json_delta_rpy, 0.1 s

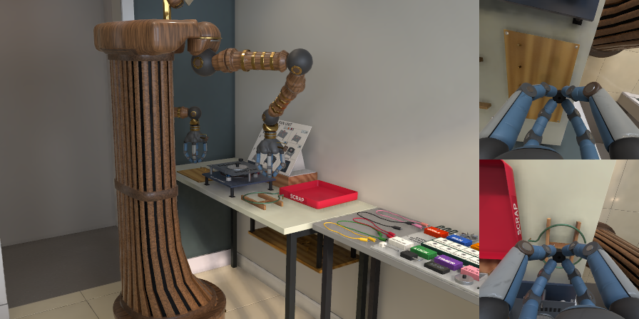R 386 -349 164, 0 0 -100, -71 70 0, 23, tips 0 -22 177, 21 0 177, 0 21 177, -21 0 177. L 387 327 112, 0 0 -100, -65 -76 0, 21, tips 0 20 178, 20 0 178, 0 -20 178, -21 0 178. Base. Camera -1232 -2185 789, 60 77 -22, 79 -61 0

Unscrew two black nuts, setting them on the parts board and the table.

{"right": {"position": {"x": -5.7, "y": -22.9, "z": -1.3}, "rotation": {"roll": 0.2, "pitch": 0.0, "yaw": -11.1}, "grip": 0.04}, "left": {"position": {"x": 0.6, "y": 0.5, "z": -20.9}, "rotation": {"roll": 0.2, "pitch": 0.1, "yaw": -2.4}, "grip": 0.03}}
